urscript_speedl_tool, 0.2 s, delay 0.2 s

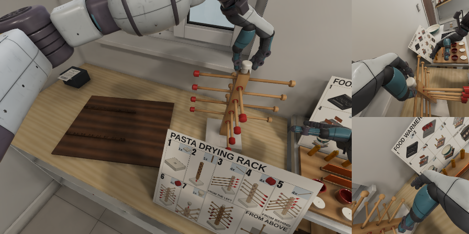R 424 448 358, -65 38 66, 75 46 48, 119, tips 22 -13 152, 30 130 154, 6 130 155. L 222 289 491, 1 100 -2, -96 1 -28, 34, tips 22 -31 153, 34 -85 155, 9 -85 155. Base. Head 17 48. Camera 684, 0 74 67, 100 0 0

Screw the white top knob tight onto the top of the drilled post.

speedl(in_tool([0.000, 0.000, 0.000, 0.00, 0.00, 0.00]), a=5) # right
rq_move(1) # right
set_thumb([0.000, 0.000, 0.000]) # right
set_index([0.000, 0.000, 0.000]) # right
set_middle([0.000, 0.000, 0.000]) # right
speedl(in_tool([0.004, 0.002, -0.002, 0.02, -0.05, -1.55]), a=5) # left
rq_move(182) # left
set_thumb([0.000, 0.000, 0.000]) # left
set_index([0.000, 0.000, 0.000]) # left
set_middle([0.000, 0.000, 0.000]) # left
set_base([0.000, 0.000, 0.00])
set_head([0.00, 0.00])
